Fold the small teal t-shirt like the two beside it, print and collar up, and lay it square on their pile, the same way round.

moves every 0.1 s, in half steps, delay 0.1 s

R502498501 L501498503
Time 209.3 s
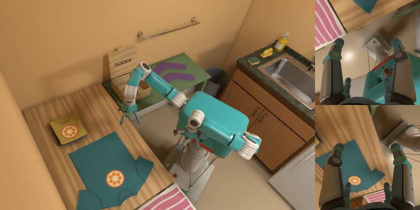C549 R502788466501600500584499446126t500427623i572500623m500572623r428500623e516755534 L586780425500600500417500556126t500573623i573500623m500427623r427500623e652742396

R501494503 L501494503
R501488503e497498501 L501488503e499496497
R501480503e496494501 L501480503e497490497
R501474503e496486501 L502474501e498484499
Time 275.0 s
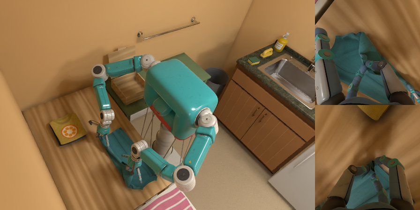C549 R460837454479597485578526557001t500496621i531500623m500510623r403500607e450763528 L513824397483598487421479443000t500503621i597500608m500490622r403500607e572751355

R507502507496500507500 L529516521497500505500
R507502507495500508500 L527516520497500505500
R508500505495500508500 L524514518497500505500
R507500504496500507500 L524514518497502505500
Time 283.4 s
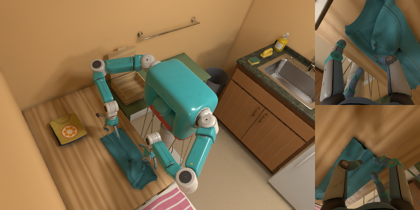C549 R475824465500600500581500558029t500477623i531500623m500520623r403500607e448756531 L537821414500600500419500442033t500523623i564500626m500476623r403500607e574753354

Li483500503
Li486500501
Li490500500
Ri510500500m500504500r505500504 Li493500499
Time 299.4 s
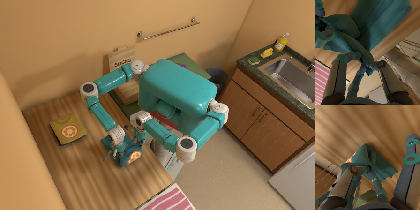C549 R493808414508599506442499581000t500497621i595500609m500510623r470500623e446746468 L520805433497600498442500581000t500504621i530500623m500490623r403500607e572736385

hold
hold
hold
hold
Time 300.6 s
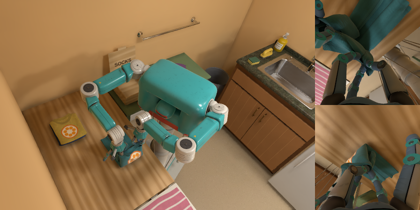C549 R492808414509599506443500582000t500497621i595500609m500510623r470500623e446746470 L520805434497600498443500582000t500504621i530500623m500490623r403500607e571736384

R510496493500496500500 L506498495500496500500 B500499486
R513498490500494500500 L508496494500494500500 B500498484
R514498489500494500500 L511496494500494500500 B500497483
R516496488498494501500 L511498494500494500500 B500497483
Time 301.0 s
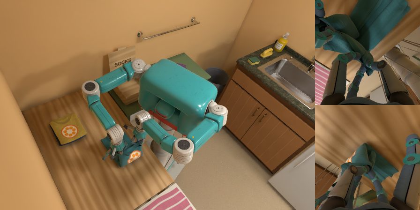C549 R491808415509599506443500583000t500497621i595500609m500510623r470500623e448747473 L519805434497600498443500582000t500504621i530500623m500490623r403500607e568736382

R516498485498494501500 L511498491500494500500 B500496482
R516498484500494500500 L512498490500494500500 B500495480
R518498484500492500500 L513498491500492500500 B500494479
R520496483500492500500 L513498491500492500500 B500493478
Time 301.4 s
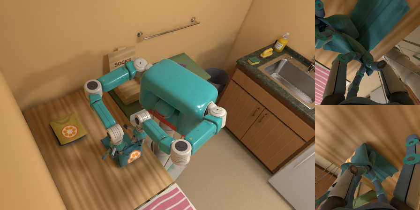C549 R491808416509599506444500583000t500497621i595500609m500510623r470500623e451747475 L519805435497600498444500583000t500504621i530500623m500490623r403500607e564736380

R521496481500492500500 L513496488500492500500 B499492478
R520498481500492500500 L516496488500492500500 B499491478
R523498481500490500500 L517498489500490500500 B499490477
R522498480500490500500 L514498489500490500500 B499489478
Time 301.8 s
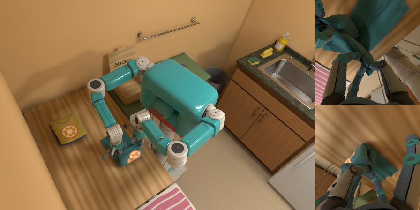C549 R491808416509599506444500583000t500497621i595500609m500510623r470500623e455747478 L518805435497600498444500583000t500504621i530500623m500490623r403500607e560736376

R522498477500490500500 L515498487500490500500 B498488477
R523496478500490500500 L516498488500490500500 B498487477
R526496480500490500500 L518496489499492499500 B498486476
R521498481498492499500 L515496489498492499500 B497485477
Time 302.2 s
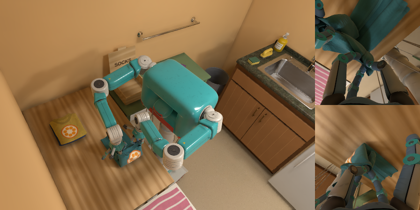C549 R491808415509599506444500583000t500497621i595500609m500510623r470500623e459747479 L518805434497600498444500583000t500504621i530500623m500490623r403500607e555736374

R522498479498492499500 L516498487500490500500 B497484477
R523496480500492500500 L518498491500492500500 B498483475
R521496483500492500500 L515496491500492500500 B498482478
R520498480500490500500 L514498488500490500500 B498481481
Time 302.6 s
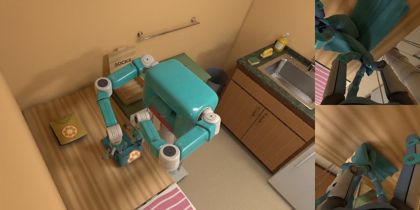C549 R490808416509599506444500583000t500497621i595500609m500510623r470500623e464747481 L518805434498600498444500583000t500504621i530500623m500490623r403500607e551735372

R524496480500490500500 L518498488500490500500 B498480480
R523496484499492502500 L516496491500492500500 B498479483
R520498485499492502500 L513496492500494500500 B499478483
R516498487500494500500 L512498493500494500500 B499478483
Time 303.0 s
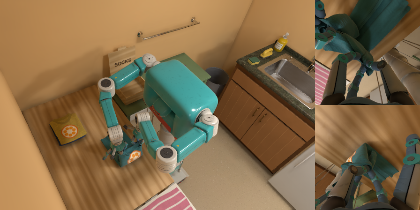C549 R491808415508599506443500582000t500497621i595500609m500510623r470500623e468747482 L519805434497600498444500583000t500504621i530500623m500490623r403500607e547735370

R513498487500494500500 L511498493500494500500 B499477488
R518496486500494500500 L514498492499494502500 B499476488
R515496490500494500500 L512496496499494502500 B500476489
R511498493 L508498495500494500500 B500475490
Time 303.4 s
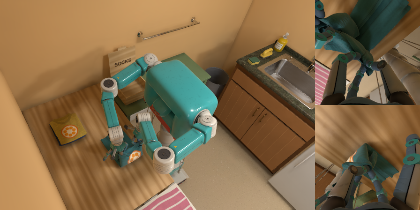C549 R492808415509599506443500582000t500497621i595500609m500510623r470500623e472747482 L520805434497600498443500582000t500504621i530500623m500490623r403500607e544735368

R508498493500496500500 L505498496 B500475494
R511496493 L507498495500496500500 B500474495
R509496496500498500500 L508496498
R505498499
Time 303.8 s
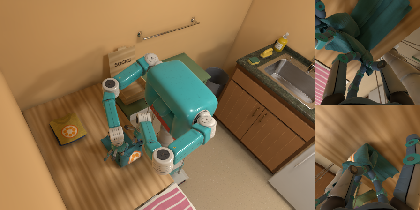C549 R493808414509599507442500581000t500497621i595500609m500510623r470500623e474747481 L520805434497600498441500581000t500504621i530500623m500490623r403500607e544735368

R504498498500498500500
L501498498500498500500
R503496499 L503498499
hold
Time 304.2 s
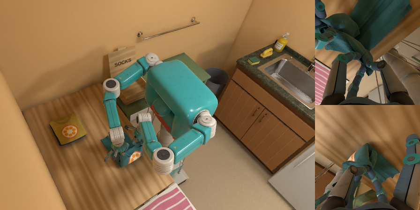C549 R494808414509599507441500581000t500497621i595500609m500510623r470500623e474747481 L521805434497600498441500581000t500504621i530500623m500490623r403500607e545735367

hold
hold
B500500500
hold
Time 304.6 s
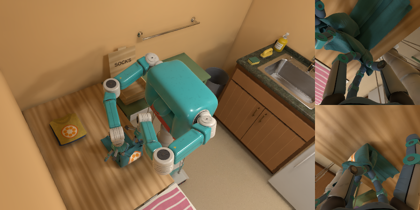C549 R494808414509599507441500581000t500497621i595500609m500510623r470500623e475747481 L521805434497600498441500581000t500504621i530500623m500490623r403500607e545735368

hold
R504498500 L503498499
hold
R503498499
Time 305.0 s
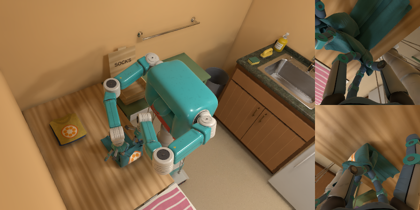C549 R494808414509599507442500581000t500497621i595500609m500510623r470500623e475747481 L521805434497600498441500581000t500504621i530500623m500490623r403500607e544735367

hold
R502496501 L502496501
hold
hold
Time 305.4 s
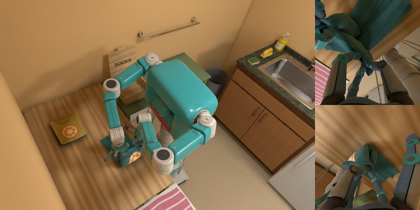C549 R494808414509599507441500581000t500497621i595500609m500510623r470500623e475747481 L521805433497600498441500581000t500504621i530500623m500490623r403500607e545735367

R501496503
hold
L501498503e501518498
Le504534493
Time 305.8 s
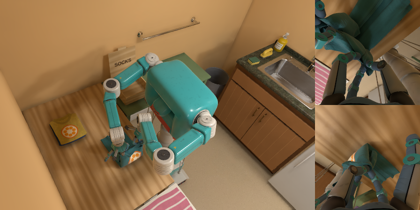C549 R494808414509599507441500581000t500497621i595500609m500510623r470500623e474747481 L521805434497600498441500581000t500504621i530500623m500490623r403500607e545737367

Le505542496
R498498503 L499498502
R496500507 L496500507
R493502512498500499500 L495504513
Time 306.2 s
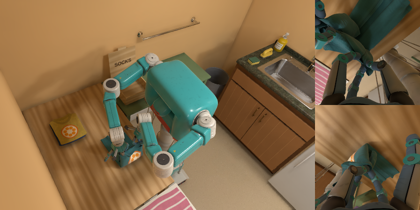C549 R493808414509599507441500581000t500497621i595500609m500510623r470500623e474747481 L520805434497600498441500581000t500504621i530500623m500490623r403500607e545742367

R490502513 L491504516
R487504518498500499500 L487504518
R485508522497500498500 L484506521
R482510524 L481510526
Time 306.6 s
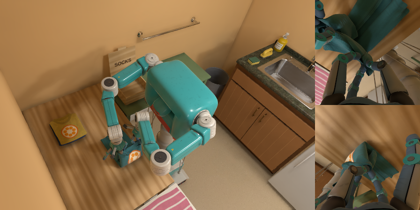C549 R490810418510599505441502581000t500497621i595500609m500510623r470500623e470748486 L517807438497600498441500581000t500504621i530500623m500490623r403500607e542743371

R481512526497500498500 L479514529
R480512528497500498500 L479516529
R477514528497500498500 L479516529
R480516528497502498500 L479516529499502502500
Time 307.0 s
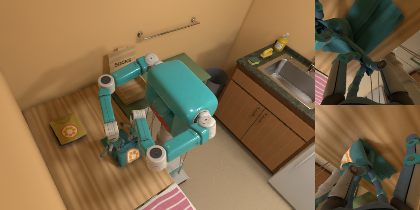C549 R486813424512599502441505581000t500496621i595500609m500510623r470500623e465751493 L512811444497600498441500581000t500504621i530500623m500490623r403500607e537746377

R480516528495502497500 L479518529
R481516526495500497500 L480518528
R481518526495500497500 L480520528
R482518524495500497500 L481522529
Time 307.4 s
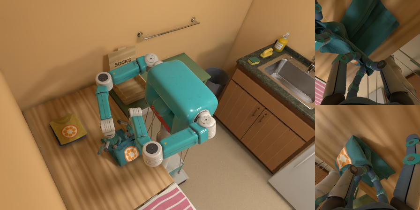C549 R481818429514599498442510581000t500496621i595500609m500510623r470500623e460754500 L507815450497600498441500581000t500504621i530500623m500490623r403500607e534749384

R482520524495500497500 L482522527
R483522525495500497500 L482522527
R483522525495500497500 L481524526
R483522525495502497500 L481524526
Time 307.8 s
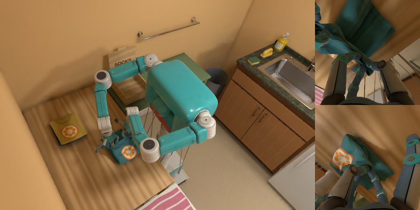C549 R477823434517598494442514580000t500496621i595500609m500510623r470500623e458757508 L503821456497600498441500581000t500504621i530500623m500490623r403500607e531753391

R484520523495500497500 L482524527
R484520523496500495500 L483524525
R482520524496500495500 L483522525
R484520523495500497500 L483522525
